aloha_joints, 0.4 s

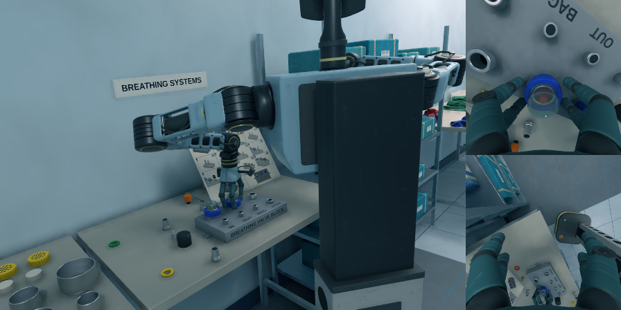R joints 102 61 -89 112 -80 99 45, 434 -242 295, 0 0 -100, -99 -13 0, 112, tips 19 -66 131, 19 66 131, -19 66 131, -19 -66 131. L joints 66 64 -91 120 -111 76 -150, 380 238 66, 0 1 -100, -88 47 1, 58, tips 20 37 131, 19 -37 131, -19 -35 131, -19 36 131. Torso joints 784. Base. Camera -716 357 525, 96 -12 -25, -15 -99 -9
[1.152, 1.122, -1.596, 2.089, -1.940, 1.325, -2.613, 0.52, 0.020, 0.037, 0.131, 0.019, -0.037, 0.131, -0.019, -0.035, 0.131, -0.019, 0.036, 0.131, 1.782, 1.062, -1.550, 1.958, -1.398, 1.720, 0.782, 1.00, 0.019, -0.066, 0.131, 0.019, 0.066, 0.131, -0.019, 0.066, 0.131, -0.019, -0.066, 0.131, 0.784, 0.000, 0.000, 0.000]

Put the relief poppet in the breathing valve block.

[1.183, 1.140, -1.572, 2.120, -1.902, 1.365, -2.610, 0.51, 0.019, 0.038, 0.131, 0.019, -0.036, 0.131, -0.019, -0.037, 0.131, -0.019, 0.037, 0.131, 1.782, 1.062, -1.550, 1.959, -1.399, 1.719, 0.782, 1.00, 0.019, -0.066, 0.131, 0.019, 0.066, 0.131, -0.019, 0.066, 0.131, -0.019, -0.066, 0.131, 0.784, 0.000, 0.000, 0.000]
